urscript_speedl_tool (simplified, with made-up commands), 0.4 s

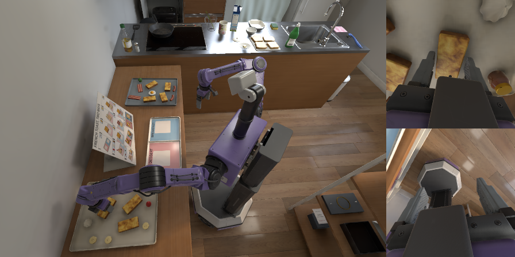R 85 861 862, 0 100 0, 57 0 82, 94. L -432 1012 237, 0 100 0, -93 0 37, 57. Base. Camera 1044, 2 80 60, 100 -2 0

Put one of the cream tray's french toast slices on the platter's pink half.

right: speedl(in_tool([0.000, 0.000, 0.000, 0.00, 0.00, 0.00]), a=5)
right: rq_move(0)
left: speedl(in_tool([0.000, -0.001, 0.019, 0.00, 0.00, 0.00]), a=5)
left: rq_move(109)
set_base([0.000, 0.000, 0.000])
